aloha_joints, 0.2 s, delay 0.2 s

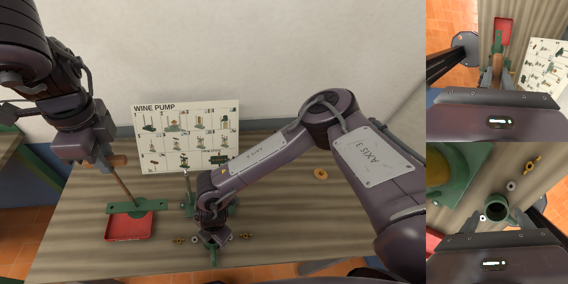R joints 81 14 -127 103 -53 -17 48, 326 -48 65, 0 0 -100, -78 -63 0, 80. L joints 143 37 -124 121 -70 36 72, 405 156 431, 0 0 -100, 99 -10 0, 19. Torso joints 795. Base. Head -10 50. Camera 133 -13 781, 63 -12 -77, -18 -98 0
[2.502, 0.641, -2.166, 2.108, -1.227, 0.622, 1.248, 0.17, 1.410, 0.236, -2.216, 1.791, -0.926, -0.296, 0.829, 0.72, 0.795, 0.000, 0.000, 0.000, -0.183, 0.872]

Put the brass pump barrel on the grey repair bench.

[2.507, 0.641, -2.163, 2.107, -1.232, 0.629, 1.247, 0.00, 1.594, 0.304, -2.093, 2.003, -1.087, -0.191, 0.967, 0.72, 0.794, 0.000, 0.000, 0.000, -0.182, 0.872]
